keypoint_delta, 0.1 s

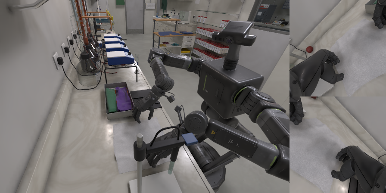R 9 517 529, -2 100 -1, -92 -2 -38, 43, tips 15 18 124, 21 76 125, 4 76 125, -13 77 122, -28 79 109. L 68 518 319, -2 100 0, 98 2 19, 40, tips 15 -20 125, 21 -74 126, 4 -75 126, -13 -75 122, -28 -77 110. Base. Camera 547, 1 57 82, 100 -2 0

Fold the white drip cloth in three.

R498505500505501501496500498t500499500i500501500m500500500r500500500l500500500 L499505500504500500496500498t500502500i500498500m500498500r500498500l500498500 B500500500
